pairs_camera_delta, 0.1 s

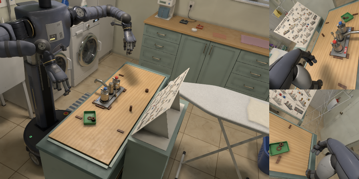R -360 2 1074, -12 81 58, 77 44 -46, 50, tips 15 15 124, 24 79 126, 6 79 125, -10 40 66, -21 39 60. L -56 -276 1538, -12 80 58, -40 -58 71, 50, tips 15 -14 124, 24 -79 125, 7 -79 125, -10 -40 66, -22 -39 59. Base. Camera 1774, 12 -80 -58

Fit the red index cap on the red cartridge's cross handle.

done
